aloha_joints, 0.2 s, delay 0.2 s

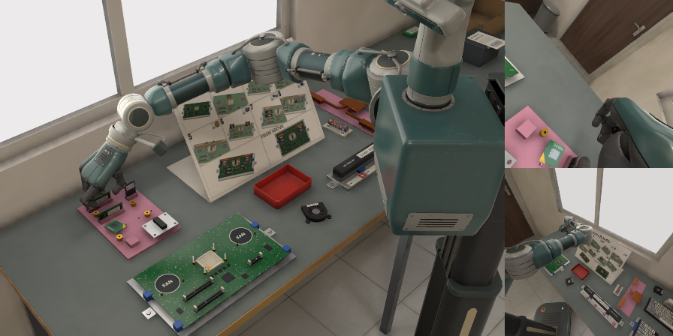R joints 73 46 -87 72 95 -40 -35, 674 -200 900, 14 -7 -99, 63 78 4, 29, tips 16 16 107, 16 78 108, 6 43 74, -10 40 66, -22 39 60. Torso joints 733. Base. Camera 320 800 1802, 1 -78 -63, -100 -1 0
[1.279, 0.804, -1.513, 1.257, 1.661, -0.693, -0.612, 0.31, 0.016, 0.016, 0.107, 0.016, 0.078, 0.108, 0.006, 0.043, 0.074, -0.010, 0.040, 0.066, -0.022, 0.039, 0.060, 0.733, 0.000, 0.000, 0.000]

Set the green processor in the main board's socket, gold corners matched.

[1.110, 0.814, -1.391, 1.194, 1.842, -0.617, -0.954, 0.31, 0.016, 0.016, 0.107, 0.016, 0.078, 0.108, 0.006, 0.043, 0.074, -0.010, 0.040, 0.066, -0.021, 0.039, 0.060, 0.733, 0.000, 0.000, 0.000]
